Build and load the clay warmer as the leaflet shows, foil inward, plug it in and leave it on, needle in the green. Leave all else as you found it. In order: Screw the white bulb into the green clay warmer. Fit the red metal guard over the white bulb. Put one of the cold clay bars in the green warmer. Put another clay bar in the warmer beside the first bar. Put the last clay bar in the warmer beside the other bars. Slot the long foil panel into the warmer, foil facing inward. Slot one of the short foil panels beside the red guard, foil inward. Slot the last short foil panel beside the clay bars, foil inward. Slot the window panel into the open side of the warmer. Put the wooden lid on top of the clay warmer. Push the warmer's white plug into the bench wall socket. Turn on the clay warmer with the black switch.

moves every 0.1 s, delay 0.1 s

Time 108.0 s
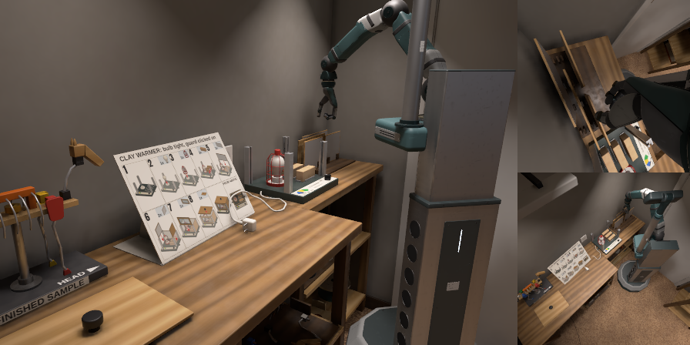C515 R568556706441580514578560482007t516545622i523566596m505568602e624451640

R509506555502515501500
R509501556502515501500
R508503556502514501500
R505514552501512501500
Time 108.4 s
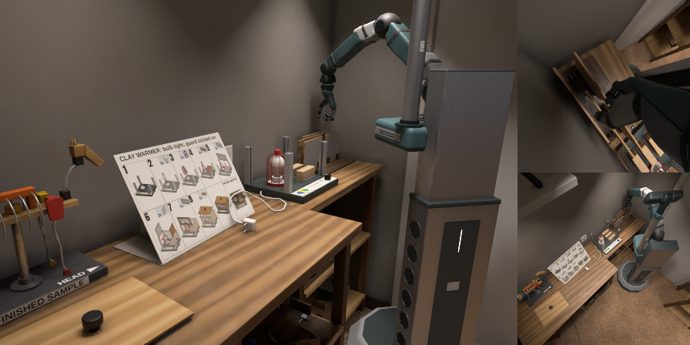C515 R572558729445579527571562467007t516545622i523566596m505568602e622462653

R503525545501510501500
R501531530501506501500
R500530515501503501500
R500523505
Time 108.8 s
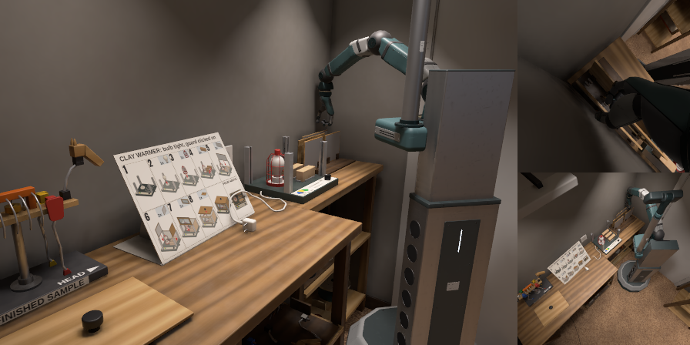C515 R573569743447578533568562460007t516545622i523566596m505568602e620476663

R500514501
R500506500
hold
hold
